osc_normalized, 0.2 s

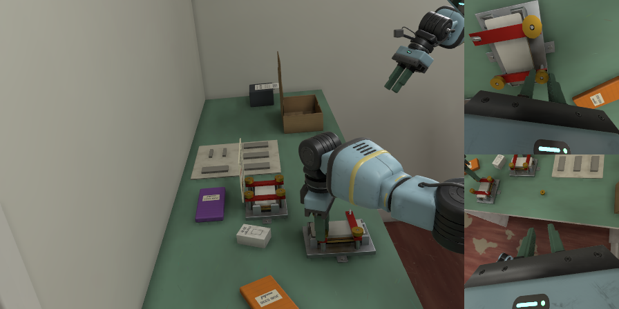R 444 -249 1068, 54 36 -76, 57 -82 0, 26. L 599 263 886, 0 0 -100, 14 99 0, 24. Base. Camera 490 1109 1506, 31 -85 -43, -95 -29 -11

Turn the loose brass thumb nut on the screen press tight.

[0.000, 0.000, 0.000, 0.000, 0.000, 0.000, 0.53, 0.005, 0.002, 0.000, 0.000, -0.001, -0.022, 0.28, 0.000, 0.000, 0.000]
